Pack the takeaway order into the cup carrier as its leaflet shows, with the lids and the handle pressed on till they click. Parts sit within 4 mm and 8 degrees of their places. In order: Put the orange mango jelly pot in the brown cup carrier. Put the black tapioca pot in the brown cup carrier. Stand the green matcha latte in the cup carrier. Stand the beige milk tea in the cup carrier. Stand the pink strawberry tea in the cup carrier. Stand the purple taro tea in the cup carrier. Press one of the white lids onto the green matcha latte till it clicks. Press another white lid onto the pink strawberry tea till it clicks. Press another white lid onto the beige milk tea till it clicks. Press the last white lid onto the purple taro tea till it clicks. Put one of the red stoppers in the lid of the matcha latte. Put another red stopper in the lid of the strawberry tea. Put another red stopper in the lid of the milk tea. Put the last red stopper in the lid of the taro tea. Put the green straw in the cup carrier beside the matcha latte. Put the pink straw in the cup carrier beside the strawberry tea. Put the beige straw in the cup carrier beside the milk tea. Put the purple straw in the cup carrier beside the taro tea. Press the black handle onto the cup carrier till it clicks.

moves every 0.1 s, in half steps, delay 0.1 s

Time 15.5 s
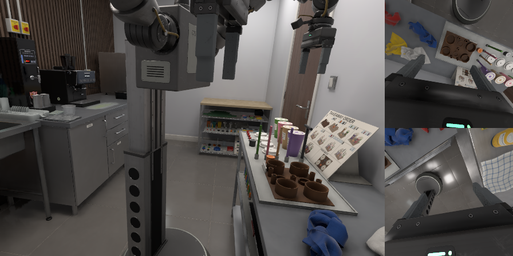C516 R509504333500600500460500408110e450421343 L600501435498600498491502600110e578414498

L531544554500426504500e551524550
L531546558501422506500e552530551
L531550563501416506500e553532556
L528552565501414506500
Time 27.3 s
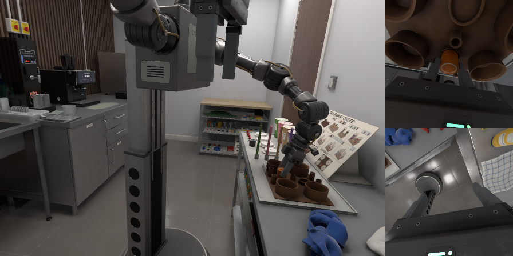C516 R510504333500600500460500408110e450421343 L601605458466594505485500401041e597505498

L500512500
L501508502
L499506503
hold
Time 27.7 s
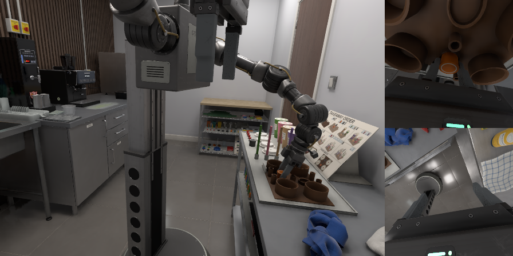C516 R509504333500600500460500408110e450421343 L601608458466594505485500401041e595507496

hold
L500500500500500500500
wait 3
L500500500500500500517
hold
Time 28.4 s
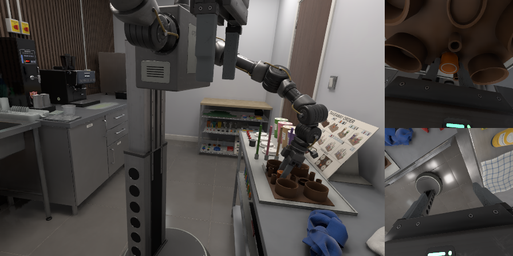C516 R509504333500600500460500408110e450421343 L601608458466594505485499401041e595507497

hold
hold
L501498502
L501476502
